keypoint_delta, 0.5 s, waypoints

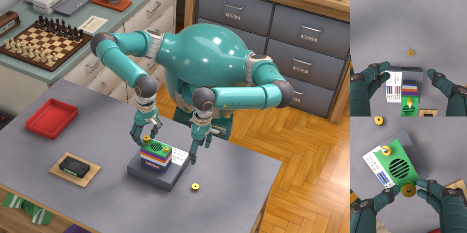R -61 1200 1170, 0 100 0, -80 0 -60, 31, tips 0 -25 145, 12 23 146, -12 24 147. L 121 1179 1090, 1 100 -1, -45 0 -90, 71, tips 0 45 146, 12 -44 147, -12 -44 146. Base. Camera 1366, 2 68 73, 100 -3 0

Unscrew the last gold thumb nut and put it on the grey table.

R500499500499500450502500551t500501500i500499500m500498499 L500500500498500496502500504t500500500i500500500m500500500
